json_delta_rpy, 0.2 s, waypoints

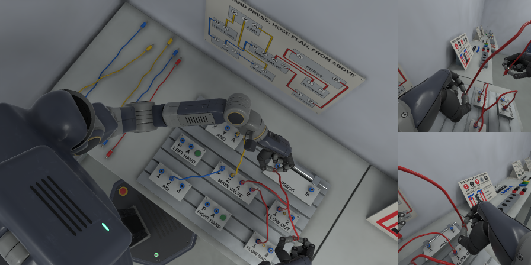R 424 -279 238, 50 54 -67, 81 -57 15, 2, tips 18 34 107, 19 57 108, 7 45 63, -10 43 56, -22 42 51. L 475 -96 237, -29 -59 -75, -86 51 -7, 2, tips 18 -34 106, 19 -57 108, 7 -45 64, -10 -43 57, -22 -42 52. Base. Camera 237 -62 1237, 10 17 -98, 87 -50 0

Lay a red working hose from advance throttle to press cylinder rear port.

{"right": {"position": {"x": 27.9, "y": 4.7, "z": -43.7}, "rotation": {"roll": 0.4, "pitch": 1.7, "yaw": -0.2}, "grip": 0.00, "thumb": {"thumb_x": 0.9, "thumb_y": 7.5, "thumb_z": -3.5}, "index": {"index_x": 1.0, "index_y": -7.5, "index_z": -4.0}, "middle": {"middle_x": 0.1, "middle_y": -0.7, "middle_z": -0.4}, "ring": {"ring_x": -0.1, "ring_y": 0.2, "ring_z": -0.1}, "little": {"little_x": 0.4, "little_y": 0.0, "little_z": -0.1}}, "left": {"position": {"x": 27.0, "y": -2.8, "z": -43.7}, "rotation": {"roll": -2.1, "pitch": 3.1, "yaw": 0.0}, "grip": 0.00, "thumb": {"thumb_x": 0.5, "thumb_y": -6.5, "thumb_z": -2.5}, "index": {"index_x": 1.0, "index_y": 6.5, "index_z": -3.5}, "middle": {"middle_x": 0.0, "middle_y": 0.0, "middle_z": -1.0}, "ring": {"ring_x": -0.1, "ring_y": -0.1, "ring_z": -0.1}, "little": {"little_x": 0.0, "little_y": 0.0, "little_z": -1.0}}}
